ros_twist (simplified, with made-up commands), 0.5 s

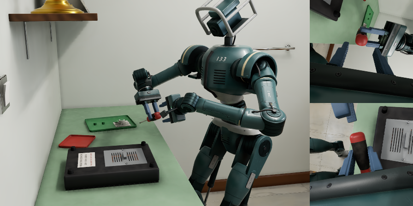R 413 -43 209, 0 60 -80, 100 0 0, 29. L 406 31 241, 0 -91 -42, -1 -42 91, 56. Base. Camera 1179 1267 659, -49 -83 -25, -86 51 -1

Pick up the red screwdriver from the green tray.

right_twist: {linear: {x: 0.000, y: 0.000, z: 0.000}, angular: {x: 0.00, y: 0.00, z: 0.00}}
right_gripper: {position: 0.000}
left_twist: {linear: {x: 0.010, y: -0.059, z: -0.030}, angular: {x: -0.01, y: 0.01, z: 0.00}}
left_gripper: {position: 0.056}
cmd_vel: {linear: {x: 0.000, y: 0.000}, angular: {z: 0.000}}
